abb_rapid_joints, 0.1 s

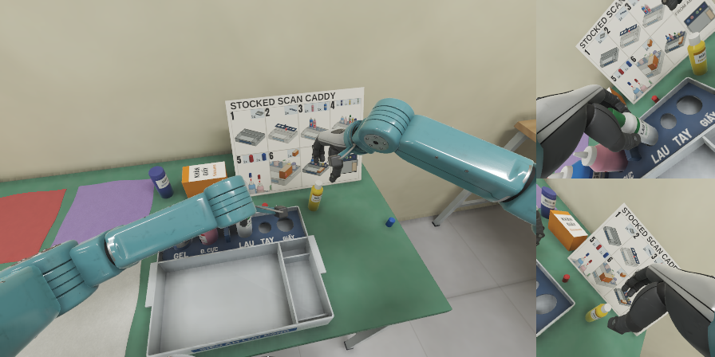R joints 65 38 -69 100 46 -66 40, 539 -143 203, 0 0 -100, 94 34 0, 54, tips 15 12 125, 22 82 125, 4 82 126. L joints 44 19 -66 107 9 -96 75, 452 63 132, 0 0 -100, -99 -17 0, 33, tips 15 -21 124, 21 -70 125, 4 -68 125. Torso joints 412. Base. Head 0 49. Camera 115 0 646, 66 0 -75, 0 -100 0
T_ROB_R: MoveAbsJ [64.6,38.5,-68.7,99.5,45.8,-66.1,39.6], vmax, fine, tool0;
T_ROB_R: g_MoveTo 54.5;
T_ROB_R: Set_thumb [14.7,12.2,124.7];
T_ROB_R: Set_index [21.6,81.7,125.4];
T_ROB_R: Set_middle [4.1,81.7,125.8];
T_ROB_L: MoveAbsJ [44.0,19.1,-65.8,106.9,9.1,-96.4,74.8], vmax, fine, tool0;
T_ROB_L: g_MoveTo 32.8;
T_ROB_L: Set_thumb [15.1,-21.3,124.2];
T_ROB_L: Set_index [20.7,-69.6,125.3];
T_ROB_L: Set_middle [4.2,-68.5,125.2];
Set_torso [412.5];
Set_base [0.0,0.0,0.0];
Set_head [0.0,48.8];

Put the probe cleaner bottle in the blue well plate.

T_ROB_R: g_MoveTo 54.6;
T_ROB_R: Set_thumb [14.8,12.6,124.7];
T_ROB_R: Set_index [21.6,81.6,125.4];
T_ROB_R: Set_middle [4.1,81.2,125.8];
T_ROB_L: MoveAbsJ [43.5,19.0,-66.1,106.2,8.6,-95.5,74.9], vmax, fine, tool0;
T_ROB_L: g_MoveTo 17.7;
T_ROB_L: Set_thumb [16.3,-35.1,121.5];
T_ROB_L: Set_index [20.3,-61.0,123.3];
T_ROB_L: Set_middle [3.9,-63.7,124.1];
Set_head [-0.2,48.7];
